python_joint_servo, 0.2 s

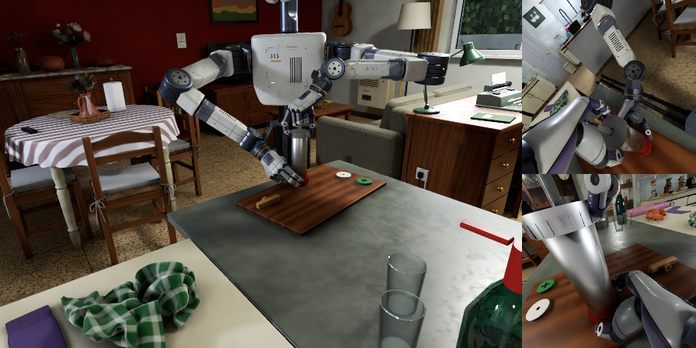R joints 81 26 -133 114 154 36 -9, 398 65 36, -19 72 -67, 97 26 0, 57, tips 15 10 124, 24 82 125, 6 82 125, -10 43 56, -22 41 51. L joints 82 53 -85 132 77 -57 15, 396 72 205, 0 0 -100, -40 92 0, 58, tips 16 -9 125, 24 -83 125, 6 -82 125, -10 -40 64, -21 -39 58. Torso joints 717. Base. Camera 1546 171 519, -91 -19 -37, -19 98 -4
right.servo_j([1.413, 0.446, -2.321, 1.997, 2.680, 0.629, -0.151])
right.gripper.move(0.057)
right.move_thumb(0.015, 0.010, 0.124)
right.move_index(0.024, 0.082, 0.125)
right.move_middle(0.006, 0.082, 0.125)
right.move_ring(-0.010, 0.043, 0.056)
right.move_little(-0.022, 0.041, 0.051)
left.servo_j([1.428, 0.921, -1.477, 2.309, 1.337, -0.990, 0.268])
left.gripper.move(0.058)
left.move_thumb(0.016, -0.009, 0.125)
left.move_index(0.024, -0.083, 0.125)
left.move_middle(0.006, -0.082, 0.125)
left.move_ring(-0.010, -0.040, 0.064)
left.move_little(-0.021, -0.039, 0.058)
torso.move(0.717)
base.move(0.000, 0.000, 0.000)

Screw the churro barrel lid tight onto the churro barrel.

right.servo_j([1.411, 0.447, -2.320, 1.995, 2.677, 0.626, -0.150])
right.gripper.move(0.042)
right.move_thumb(0.017, 0.054, 0.112)
right.move_index(0.022, 0.059, 0.120)
right.move_middle(0.006, 0.061, 0.120)
right.move_ring(-0.010, 0.042, 0.056)
right.move_little(-0.021, 0.041, 0.052)
left.servo_j([1.420, 0.885, -1.456, 2.166, 1.693, -1.007, -0.332])
left.gripper.move(0.042)
left.move_thumb(0.017, -0.035, 0.121)
left.move_index(0.023, -0.067, 0.123)
left.move_middle(0.006, -0.067, 0.122)
left.move_ring(-0.010, -0.040, 0.061)
left.move_little(-0.020, -0.039, 0.056)
